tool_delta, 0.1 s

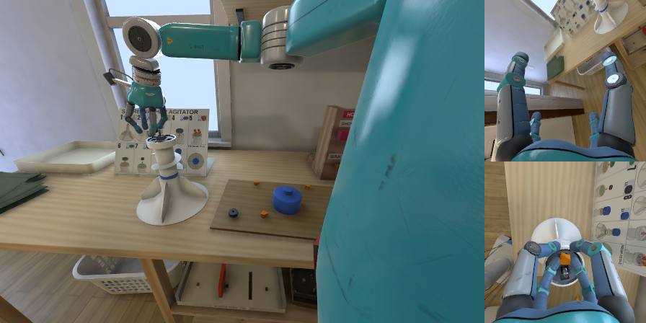R -268 116 453, -31 94 15, 70 12 70, 24, tips 0 -19 123, 18 0 123, 0 19 123, -19 0 123. L -396 -88 -135, -29 48 83, 96 15 25, 126, tips 0 73 123, 73 0 123, 0 -73 123, -73 0 123. Base. Head -57 26. Camera 370, 0 43 90, 100 0 0

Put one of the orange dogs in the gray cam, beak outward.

R498500503500497497497t500500500i500500500m500497499r503500498 L500500500 B500500500
